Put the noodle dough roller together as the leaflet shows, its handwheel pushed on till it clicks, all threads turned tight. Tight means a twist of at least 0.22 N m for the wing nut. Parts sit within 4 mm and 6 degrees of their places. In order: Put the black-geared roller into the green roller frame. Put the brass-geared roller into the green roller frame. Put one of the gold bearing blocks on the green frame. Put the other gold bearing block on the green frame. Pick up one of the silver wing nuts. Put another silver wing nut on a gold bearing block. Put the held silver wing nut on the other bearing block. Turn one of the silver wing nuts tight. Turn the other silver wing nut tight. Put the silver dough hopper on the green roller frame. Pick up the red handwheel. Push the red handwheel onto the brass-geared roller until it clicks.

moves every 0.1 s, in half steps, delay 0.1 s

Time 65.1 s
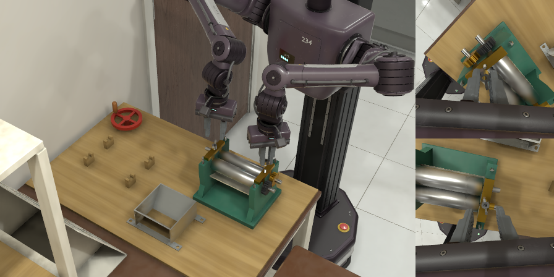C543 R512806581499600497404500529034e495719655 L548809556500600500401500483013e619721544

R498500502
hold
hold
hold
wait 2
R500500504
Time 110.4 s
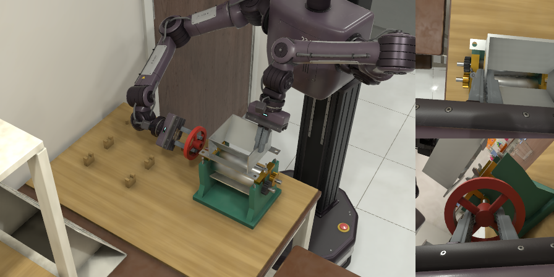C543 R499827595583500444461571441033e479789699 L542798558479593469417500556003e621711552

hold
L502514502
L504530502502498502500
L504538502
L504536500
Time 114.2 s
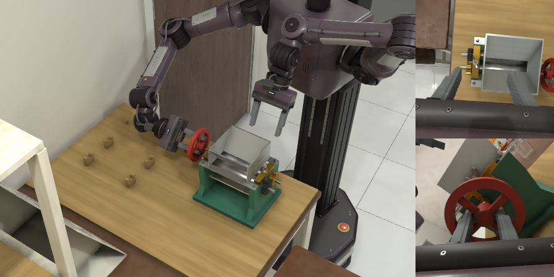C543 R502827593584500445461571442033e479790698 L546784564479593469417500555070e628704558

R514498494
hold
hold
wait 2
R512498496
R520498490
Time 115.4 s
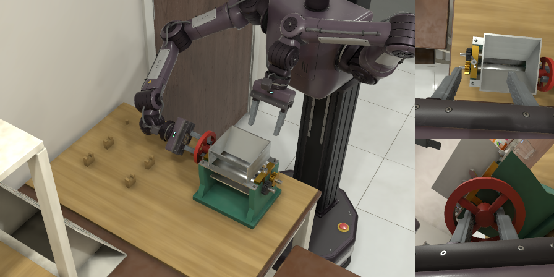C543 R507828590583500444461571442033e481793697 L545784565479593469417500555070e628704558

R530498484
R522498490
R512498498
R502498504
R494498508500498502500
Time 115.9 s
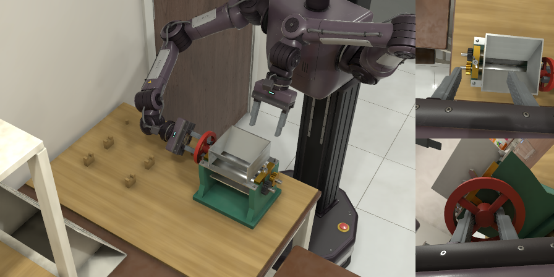C543 R507828590583500444461571442033e481793697 L546784564479593469417500555070e629704558

R494498508
hold
hold
hold
R502498502
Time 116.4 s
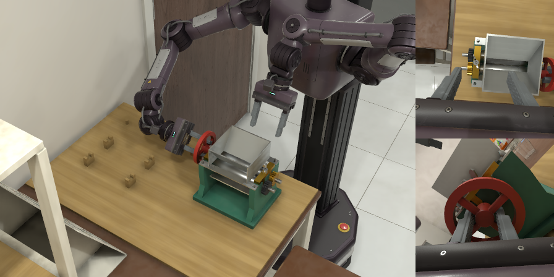C543 R507828590583500445461571441033e480792697 L546784563479593469417500555070e628703558

R504498500500500500513
hold
R504498502
hold
hold
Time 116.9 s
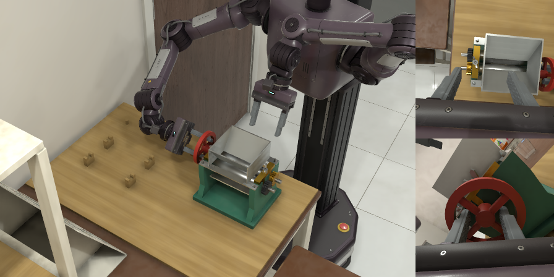C543 R507827590583500445461571441046e480792697 L546784564479593469417500555070e628703559

hold
R500500502
R488498510
R470498520
R456498530
R448496538
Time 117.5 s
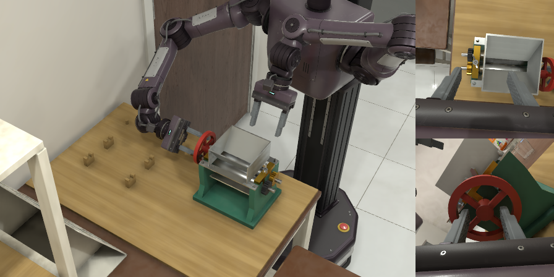C543 R502828593583500445461571442046e480791698 L546784564479593469417500555070e628704559

R442496542
R448494544500500502524
R476480556500498506500
R508466568498496506500
R530470576500498502500
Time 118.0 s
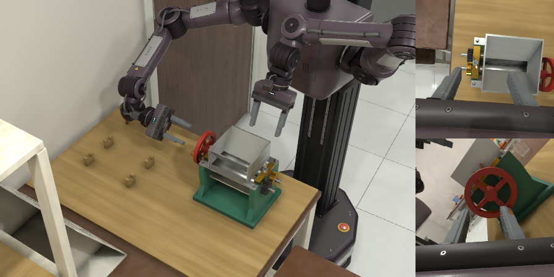C543 R490825606584502445460570441046e477782702 L546784564479593469417500555070e628704558

R538482578502502498500
R536486562502502496500
R528486540500500496500
R516490518
hold
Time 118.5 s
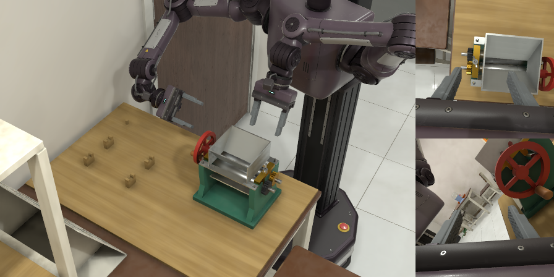C543 R498820623583501445460571442070e482778722 L546784564479593469417500555070e628704558

hold
hold
hold
hold
hold
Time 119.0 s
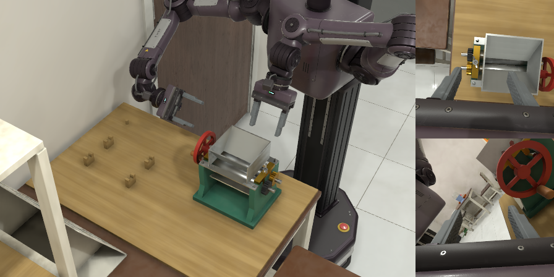C543 R498820623583501445461571442070e482777722 L546784564479593469417500555070e628704558

hold
hold
hold
hold
hold
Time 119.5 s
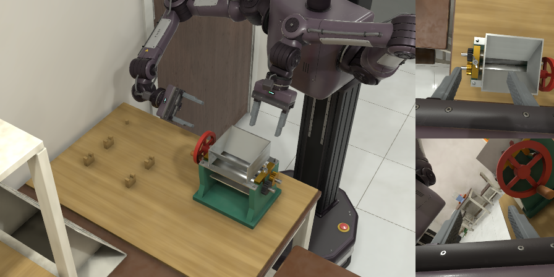C543 R498820623583501445461571442070e482777722 L546784564479593469417500555070e628704558

hold
hold
hold
hold
hold
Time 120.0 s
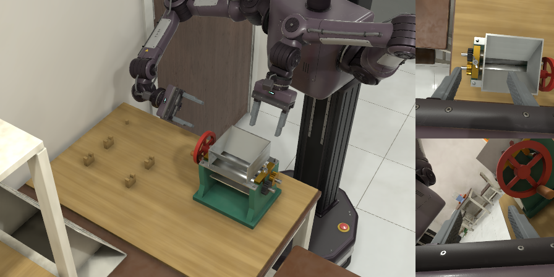C543 R498820623583501445461571442070e482777722 L546784564479593469417500555070e628704558

done
